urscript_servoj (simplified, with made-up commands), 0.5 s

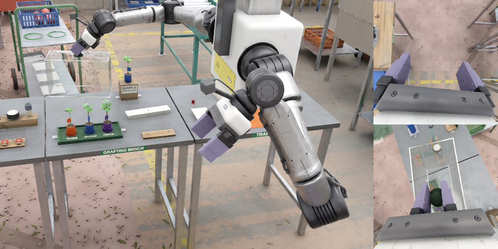R joints 48 77 -51 104 52 -54 -136, 563 -510 376, 70 -13 -71, -17 -98 0, 23. L joints -11 56 63 140 -99 106 13, 301 482 527, 70 -1 -71, -9 -99 -7, 94. Torso joints 501. Camera 547 1211 1020, -23 -83 -51, -97 24 5
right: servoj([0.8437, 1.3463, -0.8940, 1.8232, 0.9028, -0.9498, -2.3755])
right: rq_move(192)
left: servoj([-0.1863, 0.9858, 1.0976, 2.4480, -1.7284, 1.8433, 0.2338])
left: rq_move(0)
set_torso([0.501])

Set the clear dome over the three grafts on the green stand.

right: servoj([0.8180, 1.3525, -0.9773, 1.9718, 0.8698, -0.8519, -2.3830])
right: rq_move(210)
left: servoj([-0.1871, 0.9842, 1.0968, 2.4488, -1.7301, 1.8425, 0.2329])
